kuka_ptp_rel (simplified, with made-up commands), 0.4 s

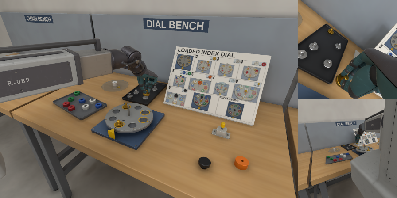R joints 18 86 91 11 -50 -19, 704 -171 96, 1 0 -100, 100 -7 1, 3, tips 15 40 121, 23 59 122, 6 57 122, -8 28 65, -17 31 56. Torso joints 618. Base. Camera 41 -588 494, 74 45 -50, 50 -86 -3

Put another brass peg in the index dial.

PTP_REL {A1 8.45, A2 -0.86, A3 -55.3, A4 9.34, A5 -3.05, A6 -16.30}
GRIP(0.0)
